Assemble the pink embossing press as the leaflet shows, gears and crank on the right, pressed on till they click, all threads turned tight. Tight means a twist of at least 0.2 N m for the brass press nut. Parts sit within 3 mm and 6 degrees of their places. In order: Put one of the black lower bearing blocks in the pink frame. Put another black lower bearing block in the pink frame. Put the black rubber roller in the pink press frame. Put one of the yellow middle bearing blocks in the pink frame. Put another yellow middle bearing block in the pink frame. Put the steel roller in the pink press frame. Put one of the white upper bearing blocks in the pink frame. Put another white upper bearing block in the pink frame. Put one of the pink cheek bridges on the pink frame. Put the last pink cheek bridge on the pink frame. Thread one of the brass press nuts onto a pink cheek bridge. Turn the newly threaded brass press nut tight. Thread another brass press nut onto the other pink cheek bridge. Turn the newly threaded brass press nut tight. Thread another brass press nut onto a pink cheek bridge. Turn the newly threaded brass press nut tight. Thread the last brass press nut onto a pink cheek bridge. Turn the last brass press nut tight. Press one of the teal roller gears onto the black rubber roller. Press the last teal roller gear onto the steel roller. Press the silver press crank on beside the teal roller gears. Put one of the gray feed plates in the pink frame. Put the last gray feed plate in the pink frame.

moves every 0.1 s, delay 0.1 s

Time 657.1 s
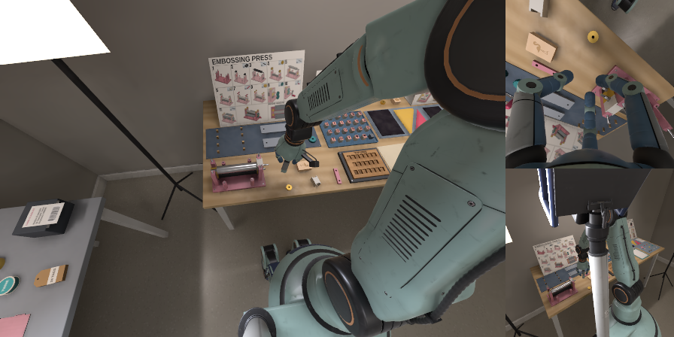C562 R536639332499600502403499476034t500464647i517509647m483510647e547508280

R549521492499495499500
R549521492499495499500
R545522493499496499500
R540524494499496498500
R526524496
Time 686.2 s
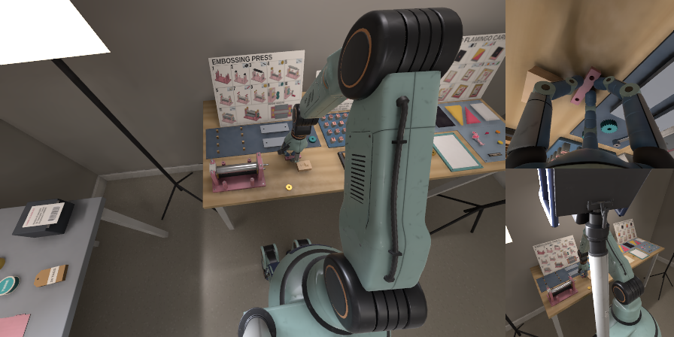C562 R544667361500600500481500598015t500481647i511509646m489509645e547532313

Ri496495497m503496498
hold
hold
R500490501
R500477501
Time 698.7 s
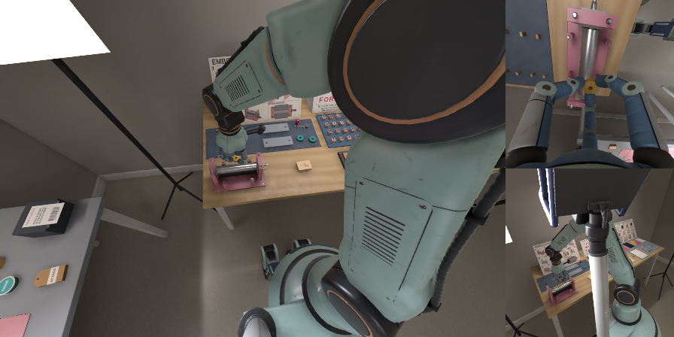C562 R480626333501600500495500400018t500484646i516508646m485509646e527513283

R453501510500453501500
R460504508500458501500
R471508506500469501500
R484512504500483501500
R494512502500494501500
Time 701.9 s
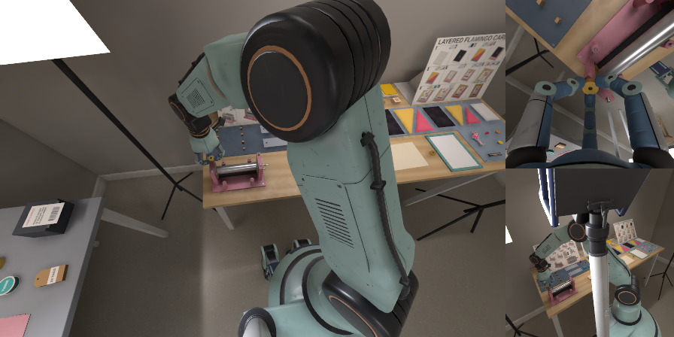C562 R461635337500600500524500403018t500484646i516508646m485509645e514523291

R501502500500559500500
R501502500500558499500
R500502500500559499500
R500502500500559500500t501511495i483493491m513492493
R501502500500559500500
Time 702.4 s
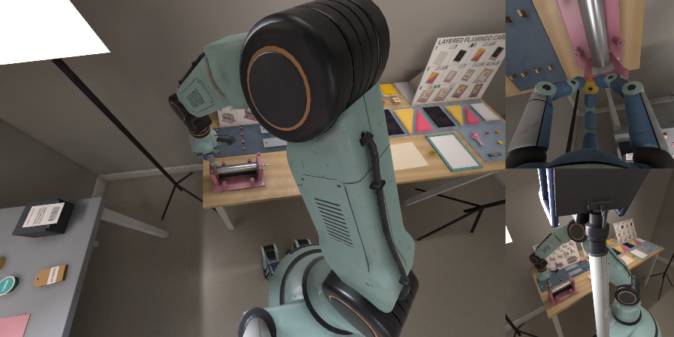C562 R461635337500600500425500433018t500484646i516508646m485509645e514523291

R501502501499560500500
R501502501499559500500
R501502500500559500500
R500502500500558499500
R500502500500559499500
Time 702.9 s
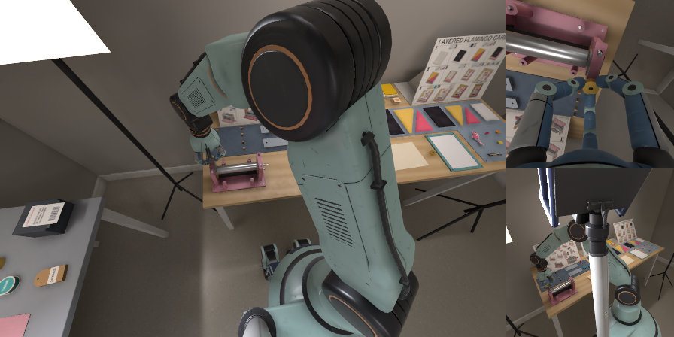C562 R462636337499600500407499536018t500484645i516509646m485509645e515523291

R500502500500559500500
R501502500500559500500
R501502501500559500500
R501502501500558500500
R501502500500559500500
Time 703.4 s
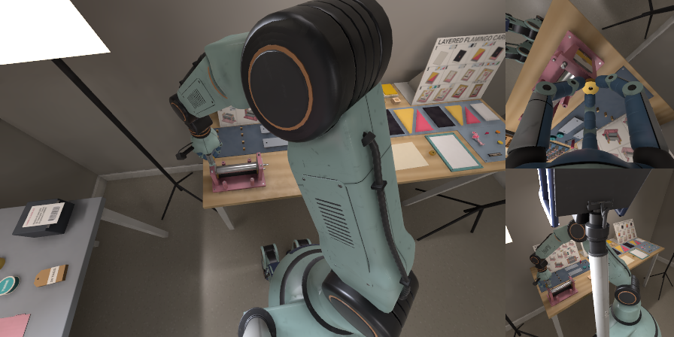C562 R462636337499600500489500599018t500484646i516508646m485509645e515523291

R500502500499559499500
R500502500499558499500
R501502500500559499500
R501502500500559500500
R501502500500559500500t501511495m512493494
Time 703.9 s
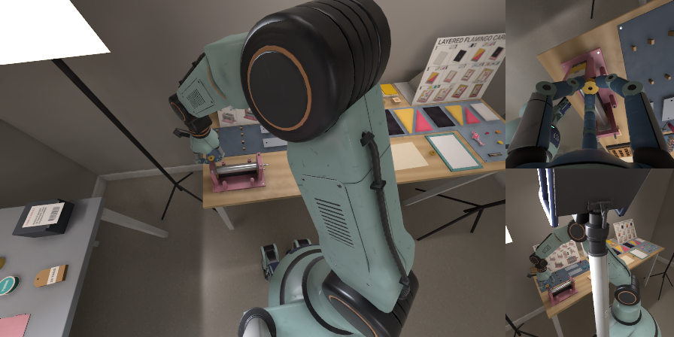C562 R461636337499600500583501556018t500484646i516508646m485508645e515523291

R501502500500559499500
R500502500500559499500
R500502500500554499500
R501502500500535500500
hold
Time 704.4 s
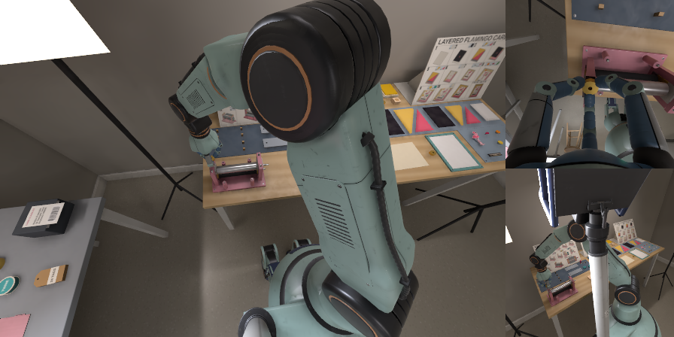C562 R461636337499600500591501458018t500484646i516508645m485508645e515523290

hold
hold
R501502500t501506497i491496496m507496497
R501502501499499499500t500499500i499500500m501500500
R501501501499496499500t500498500i502501500m498501500
R501500500500489500500t500496500i504502500m497502500
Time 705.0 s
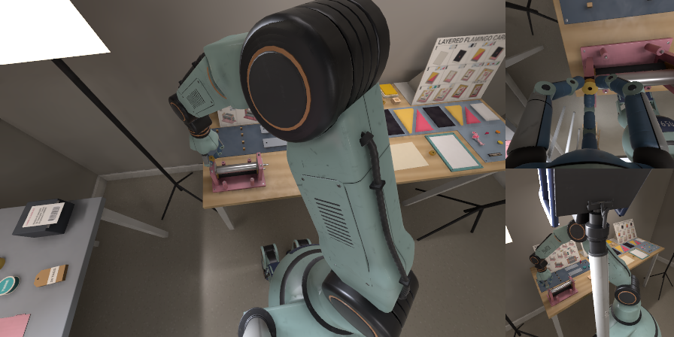C562 R461636337500600500590500456021t500482646i516509646m483509646e514523291

R501496500500470500500
R500492500500451500500i502501500
R500492500500444501500t500498500
R500495500500441501500i501501500m499501500
R500498501500441500500t500498501i501501501
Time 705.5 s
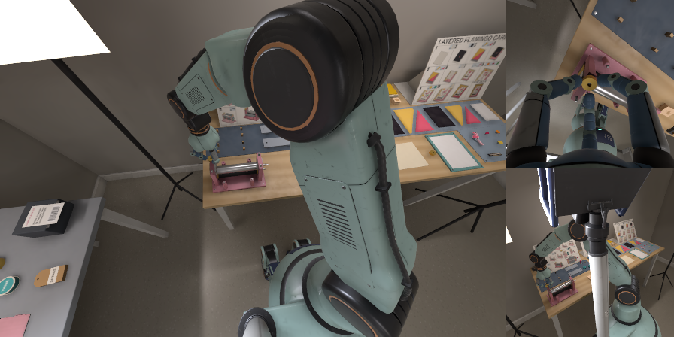C562 R461633337499600500593501538028t500478646i519511646m481510646e516522290

R500499501500441500500m499501501
R500500500500441501500i501501501m499501501
R500500500500441501500
R500500500500441500500
R500500500500440500500
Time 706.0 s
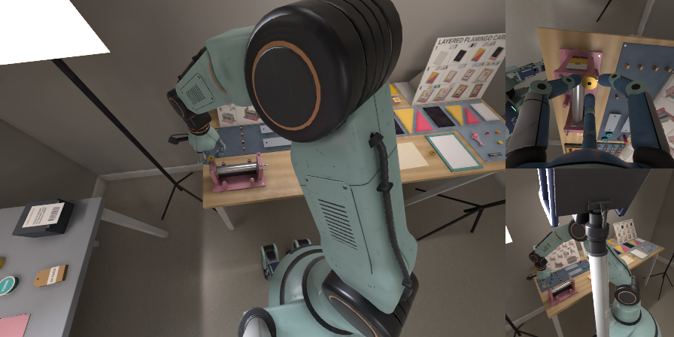C562 R461632337499600500507500600031t500477647i520512647m480512647e516522290

R500501500500441500500
R500500500500442500500
R500500500500440501500
R500500500500440501500
R500500500500441500500
